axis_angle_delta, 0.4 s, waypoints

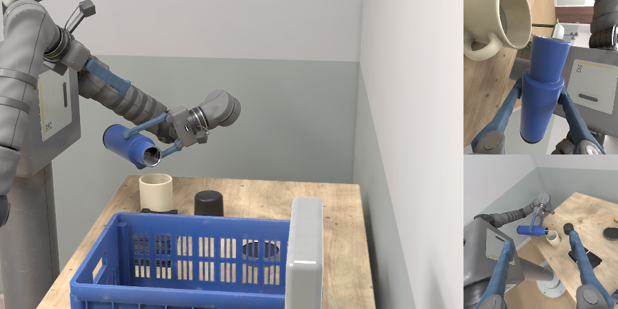R 300 -206 1298, 20 83 -53, 89 -38 -27, 124. L 274 81 1038, -80 -48 -35, -32 -16 93, 70. Camera 880 -1697 1656, -19 93 -32, 98 20 0

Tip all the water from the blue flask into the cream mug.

right position: 0.0 0.0 0.0
left position: -0.2 0.3 -0.1; rotation: -0.77 -0.64 0.00 19.0; gripper: 6.1
